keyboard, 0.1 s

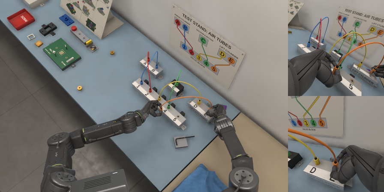R 308 1179 624, -50 73 46, 73 7 68, 3, tips 14 28 90, 15 49 91, 6 38 54, -8 36 48, -18 35 43. L 76 1148 610, 89 46 5, 5 0 -100, 3, tips 15 -28 90, 15 -50 91, 5 -38 54, -9 -35 49, -18 -34 44. Base. Camera 1235, -1 86 51, 100 1 0

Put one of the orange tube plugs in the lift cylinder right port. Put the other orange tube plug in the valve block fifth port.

R> f1 x3 thumb 0 2 -2 index 0 -2 -2 L> x3
